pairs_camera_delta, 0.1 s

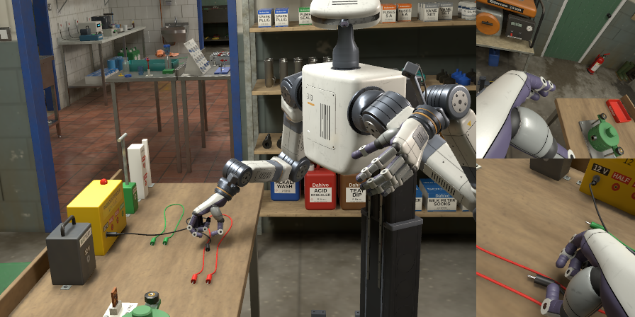R -94 240 1822, 6 99 -12, -100 6 -4, 13, tips 17 27 106, 18 67 108, 6 44 74, -10 41 66, -22 39 59. L 232 15 1152, -82 50 28, 8 -39 92, 96, tips 15 12 123, 21 -106 124, 4 -106 125, -13 -107 122, -28 -104 102. Base. Camera 782, -4 -96 -29

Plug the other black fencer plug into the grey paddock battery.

R: position x=+1 y=+23 z=-3 rotation rx=+2.0 ry=-0.1 rz=+0.2 grip=+1 thumb thumb_x=+0 thumb_y=-1 thumb_z=+0 index index_x=+0 index_y=+0 index_z=+0 middle middle_x=+0 middle_y=+0 middle_z=-1 ring ring_x=+0 ring_y=+0 ring_z=+0 little little_x=+0 little_y=+0 little_z=+0 | L: position x=+0 y=+0 z=+0 rotation rx=+0.0 ry=+0.0 rz=+0.1 | base forward=+0 left=+0 turn_left=+0.0
